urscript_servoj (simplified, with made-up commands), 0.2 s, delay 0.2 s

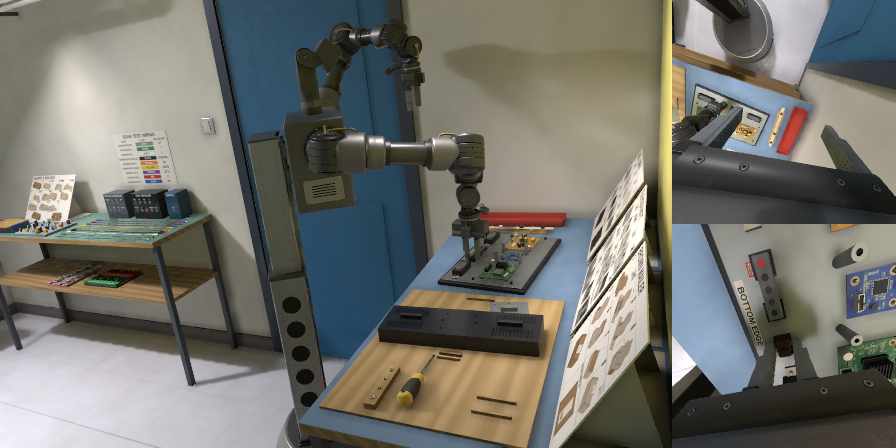R joints 83 8 -114 87 -65 -5 -62, 498 -78 35, 0 0 -100, 78 -62 0, 24. L joints 156 32 -129 109 -77 51 128, 430 290 509, 0 0 -100, 44 90 0, 110. Torso joints 813. Base. Camera 26 -1750 738, 2 95 -30, 99 -7 -15
right: servoj([1.4507, 0.1334, -1.9845, 1.5124, -1.1337, -0.0942, -1.0870])
right: rq_move(199)
left: servoj([2.7272, 0.5550, -2.2550, 1.9103, -1.3406, 0.8839, 2.2328])
left: rq_move(0)
set_torso([0.813])
set_base([0.000, 0.000, 0.0000])

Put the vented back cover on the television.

right: servoj([1.4820, 0.1450, -1.9666, 1.5524, -1.1585, -0.0809, -1.0621])
right: rq_move(200)
left: servoj([2.7285, 0.5562, -2.2544, 1.9122, -1.3407, 0.8840, 2.2339])
set_base([0.000, 0.000, 0.0003])
